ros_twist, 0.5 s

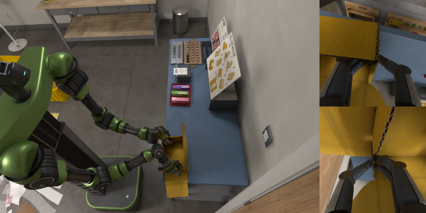R 617 -55 857, 48 10 -87, -23 97 -2, 0, tips 0 -7 144, 12 7 146, -12 7 146. L 551 155 839, 46 -1 -89, -9 99 -5, 5, tips 0 12 142, 12 -10 144, -12 -10 145. Base. Camera 620 -424 2155, -10 54 -83, 100 4 -9

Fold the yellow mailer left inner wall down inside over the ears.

right_twist: {linear: {x: 0.000, y: 0.000, z: 0.000}, angular: {x: 0.00, y: 0.00, z: 0.00}}
right_gripper: {position: 0.000}
right_thumb: {thumb_x: 0.000, thumb_y: 0.000, thumb_z: 0.000}
right_index: {index_x: 0.000, index_y: 0.000, index_z: 0.000}
right_middle: {middle_x: 0.000, middle_y: 0.000, middle_z: 0.000}
left_twist: {linear: {x: 0.000, y: 0.001, z: -0.014}, angular: {x: 0.00, y: 0.00, z: 0.00}}
left_gripper: {position: 0.000}
left_thumb: {thumb_x: 0.000, thumb_y: 0.005, thumb_z: 0.002}
left_index: {index_x: 0.000, index_y: -0.004, index_z: 0.003}
left_middle: {middle_x: 0.000, middle_y: -0.004, middle_z: 0.002}
cmd_vel: {linear: {x: 0.000, y: 0.000}, angular: {z: 0.000}}
